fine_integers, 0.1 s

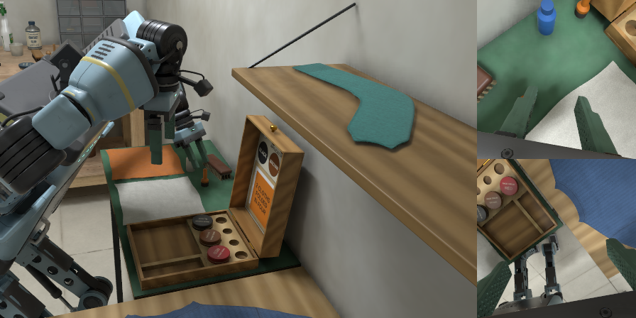R 432 -249 399, 0 0 -100, 0 -100 0, 110. L 440 259 109, 45 -23 -86, -47 -88 -1, 44. Base. Camera 621 -1094 799, -4 90 -44, 100 7 6
43216,-24872,39903,-31380,-1,-40,11000,43984,25859,10941,28347,-7080,7674,4408,0,0,0

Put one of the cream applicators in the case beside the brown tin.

43212,-24874,39901,-31385,0,-37,11000,44614,28547,9541,28196,-7436,7634,3908,-25,-7,1
